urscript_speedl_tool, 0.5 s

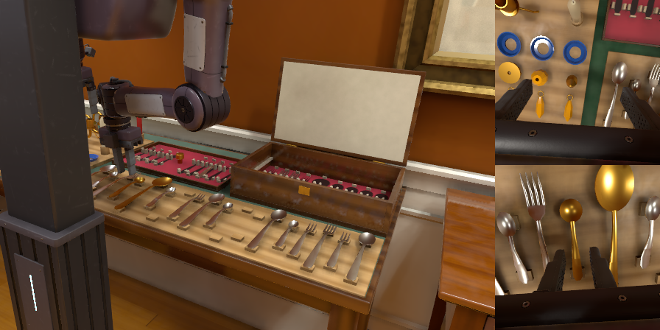R -314 422 1030, 11 99 2, 89 -9 -45, 30. L -498 291 1198, 2 99 15, 91 5 -41, 110. Base. Camera 495, 2 36 93, 100 -5 0

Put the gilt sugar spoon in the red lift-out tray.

speedl(in_tool([-0.005, -0.002, 0.004, 0.00, -0.01, 0.00]), a=5) # right
rq_move(186) # right
speedl(in_tool([0.000, 0.000, 0.000, 0.00, 0.00, 0.00]), a=5) # left
rq_move(0) # left
set_base([0.000, 0.000, 0.000])
